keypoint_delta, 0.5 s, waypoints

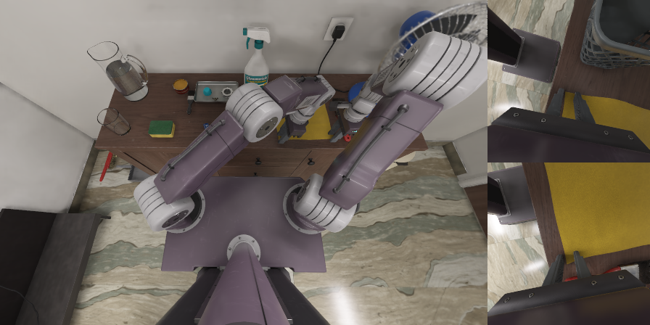R 373 642 368, 0 100 0, -5 0 100, 25. L 155 640 361, -21 98 0, -4 0 100, 25. Camera 656, 0 93 36, 100 0 0

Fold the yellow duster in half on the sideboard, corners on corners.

R500503500500499495500499505 L500502501500500498500500498
